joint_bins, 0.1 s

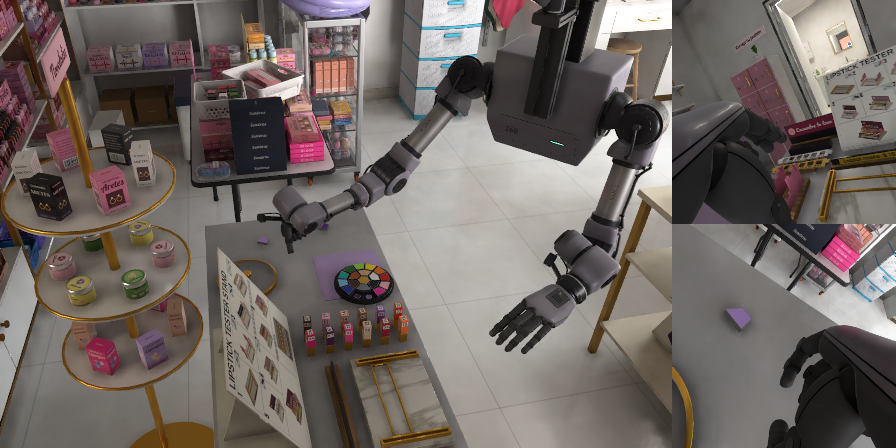R joints 31 20 61 -4 -112 126, 472 -514 45, 10 12 -99, -78 -61 -15, 18, tips 15 23 108, 23 69 110, 5 43 74, -11 40 66, -27 38 59. L joints 10 0 120 23 -65 -4, 571 188 222, 43 -34 -84, -86 13 -49, 96, tips 15 12 123, 26 -105 124, 5 -106 125, -16 -106 122, -40 -102 103. Torso joints 504. Base. Camera 1460 425 1102, -64 -50 -58, -62 79 0

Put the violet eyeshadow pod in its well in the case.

107 133 155 127 130 112 48 128 128 128 128 128 128 128 128 128 128 128 128 128 128 128 129 128 127 128 128 128 255 128 128 128 128 128 128 128 128 128 128 128 128 128 128 128 128 128 128 128
